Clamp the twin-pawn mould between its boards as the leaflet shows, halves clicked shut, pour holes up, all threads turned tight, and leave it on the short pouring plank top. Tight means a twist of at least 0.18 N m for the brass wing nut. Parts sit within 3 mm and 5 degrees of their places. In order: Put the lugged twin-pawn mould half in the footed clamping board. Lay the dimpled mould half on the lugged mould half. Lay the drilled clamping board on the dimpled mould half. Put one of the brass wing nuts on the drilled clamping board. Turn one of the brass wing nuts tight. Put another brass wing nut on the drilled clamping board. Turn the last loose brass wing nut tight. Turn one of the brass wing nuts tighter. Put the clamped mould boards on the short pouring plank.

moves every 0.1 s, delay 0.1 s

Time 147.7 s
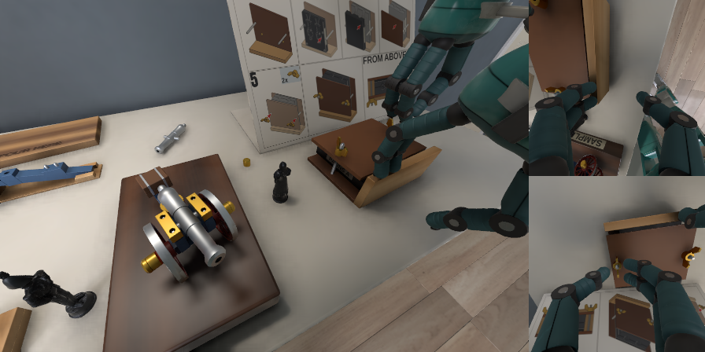C546 R555535321500600500408500462018t500482645i512517646m488517647e597477260 L541541288489597522545524414056t500537646i512464647m488464647e483452293 E515545

hold
hold
R500506500500513500500t500502499i500499499m500498499
R499511500500524500500t500509497i500493498m500492497
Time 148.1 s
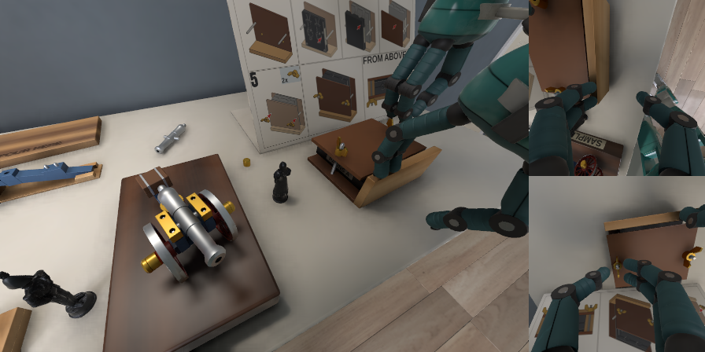C546 R555535322500600500407500464018t500482645i512517646m488517647e597477260 L541541288489597522545524414055t500537646i512464647m488464647e483452293 E515545

R499514500500519500500t500503499i500498500m500497499
R500513501499511500500t500509497i500493498m500492498
R500509501499515500500t500497502i500501501m500502501
R499504501500523500500t500503499i500497499m500498499
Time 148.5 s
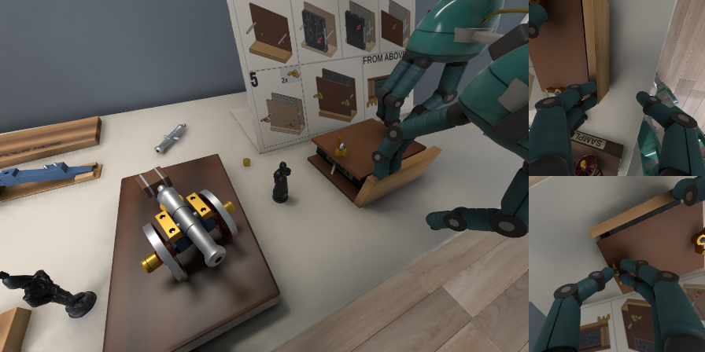C546 R555540321500600500400500491006t500489643i512512645m488511645e596480260 L541541288489597522545524414056t500537646i512464647m488464647e483452293 E515545

R499502501500531500500t500495503i500503502m500503502
R499501501500537500500t500496502 Li500508499
R499501502499539500500m500502502
R499501502499540500500t500498501e498501501
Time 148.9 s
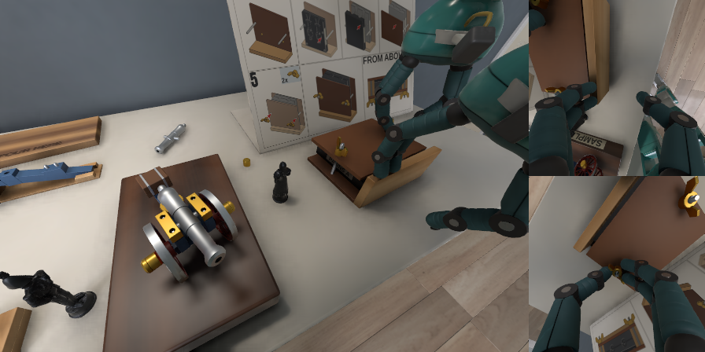C546 R554540321500600500408500538014t500484646i512514647m488515647e596482260 L541541288489597522545524414055t500537646i512464647m488464646e483452293 E515545

R500501502500540500500
R500501503500538500500 Lm500499502
R500502503499534500500m500499499
R500502502499529500500t500501499m500498499
